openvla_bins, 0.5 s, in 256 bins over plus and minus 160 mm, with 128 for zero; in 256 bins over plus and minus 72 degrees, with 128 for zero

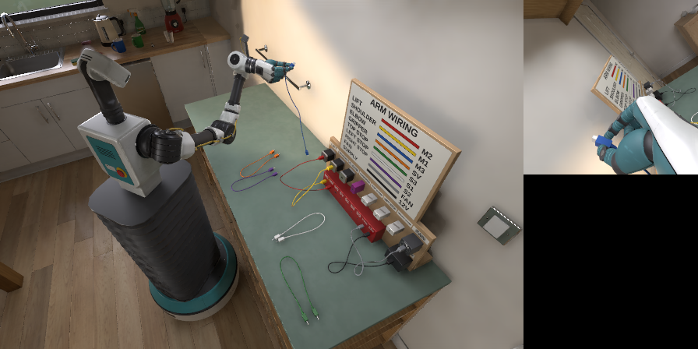R 112 -436 1141, 97 -12 19, 22 70 -68, 2, tips 18 34 124, 16 56 125, 7 46 63, -10 43 56, -22 42 51. Base. Camera 1039, -6 -69 -72

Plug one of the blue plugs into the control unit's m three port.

125 105 104 128 128 128 0 127 127 128 128 128 128 128 128 128 128 128 128 128 128 128 128 128 128
